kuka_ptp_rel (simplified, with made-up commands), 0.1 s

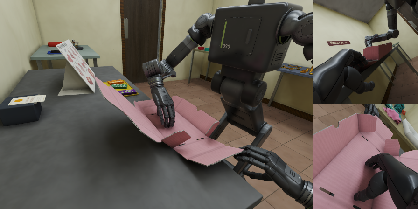R joints 32 27 -42 103 64 -76 -40, 390 -51 796, 1 1 -100, 8 100 1, 87, tips 15 -5 124, 21 97 126, 4 99 124, -12 99 121, -28 99 105. L joints -3 41 -6 72 140 -89 -113, 311 268 776, 16 -83 -53, -10 52 -85, 52, tips 15 -14 124, 21 -81 125, 4 -81 125, -12 -80 122, -27 -83 109. Torso joints 294. Base. Camera 764 412 1143, -52 -74 -43, -83 56 5

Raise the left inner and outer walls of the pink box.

R: PTP_REL {A1 0.12, A2 0.03, A3 0.05, A4 0.18, A5 0.04, A6 -0.14, A7 0.16}
R: GRIP(85.8)
L: PTP_REL {A1 -0.67, A2 3.94, A3 -0.01, A4 6.02, A5 -0.79, A6 3.56, A7 4.10}
SET_torso({t1 -1.2})
